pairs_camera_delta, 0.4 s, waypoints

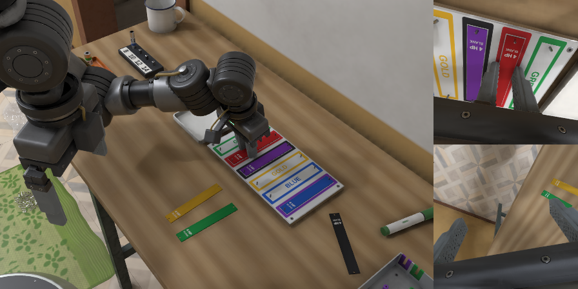R -180 45 614, 0 70 72, 26 -69 67, 110. L 65 7 999, 16 59 79, -61 -57 55, 19. Camera 746, 0 -70 -72

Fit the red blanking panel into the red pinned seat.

R: position x=+0 y=+0 z=+0 | L: position x=+0 y=+0 z=+0 rotation rx=+0.0 ry=+0.1 rz=+0.0 grip=+13
